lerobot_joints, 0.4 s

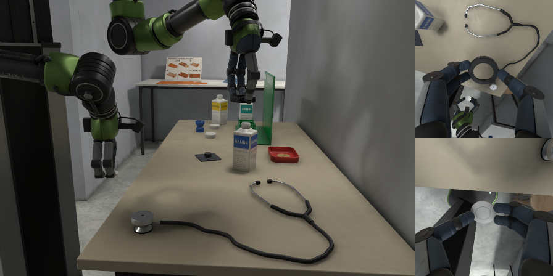R joints -37 -17 98 41 -82 84, 244 -12 67, 0 1 -100, 59 -81 -1, 30, tips 0 -24 129, 12 23 130, -12 23 130. L joints -3 0 113 26 -82 142, 499 147 254, 0 0 -100, 71 -71 0, 46, tips 0 32 145, 12 -31 147, -12 -31 146. Torso joints 811. Base. Camera 804 -523 344, -49 83 -25, 86 51 1
{"right_j1.pos": -36.8, "right_j2.pos": -17.3, "right_j3.pos": 97.9, "right_j4.pos": 40.6, "right_j5.pos": -82.0, "right_j6.pos": 84.5, "right_grip.pos": 24, "right_thumb_x.pos": 0.0, "right_thumb_y.pos": -23.8, "right_thumb_z.pos": 128.9, "right_index_x.pos": 11.5, "right_index_y.pos": 23.1, "right_index_z.pos": 130.3, "right_middle_x.pos": -11.5, "right_middle_y.pos": 22.9, "right_middle_z.pos": 130.1, "left_j1.pos": -3.2, "left_j2.pos": 0.3, "left_j3.pos": 112.6, "left_j4.pos": 25.7, "left_j5.pos": -81.9, "left_j6.pos": 141.6, "left_grip.pos": 36, "left_thumb_x.pos": 0.0, "left_thumb_y.pos": 32.0, "left_thumb_z.pos": 145.0, "left_index_x.pos": 11.5, "left_index_y.pos": -30.9, "left_index_z.pos": 146.8, "left_middle_x.pos": -11.5, "left_middle_y.pos": -30.9, "left_middle_z.pos": 146.2, "t1.pos": 811.1, "forward.pos": 0.0, "left.pos": 0.0, "turn_left.pos": 0.0}

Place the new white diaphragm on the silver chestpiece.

{"right_j1.pos": -37.1, "right_j2.pos": -17.2, "right_j3.pos": 97.8, "right_j4.pos": 40.5, "right_j5.pos": -82.0, "right_j6.pos": 84.7, "right_grip.pos": 12, "right_thumb_x.pos": 0.0, "right_thumb_y.pos": -21.2, "right_thumb_z.pos": 127.6, "right_index_x.pos": 11.5, "right_index_y.pos": 20.7, "right_index_z.pos": 129.2, "right_middle_x.pos": -11.5, "right_middle_y.pos": 20.4, "right_middle_z.pos": 129.2, "left_j1.pos": -2.9, "left_j2.pos": 0.3, "left_j3.pos": 112.6, "left_j4.pos": 25.9, "left_j5.pos": -81.9, "left_j6.pos": 141.4, "left_grip.pos": 24, "left_thumb_x.pos": 0.0, "left_thumb_y.pos": 19.5, "left_thumb_z.pos": 142.4, "left_index_x.pos": 11.5, "left_index_y.pos": -20.1, "left_index_z.pos": 144.8, "left_middle_x.pos": -11.5, "left_middle_y.pos": -19.7, "left_middle_z.pos": 144.0, "t1.pos": 811.1, "forward.pos": -3.0, "left.pos": -16.3, "turn_left.pos": -0.6}
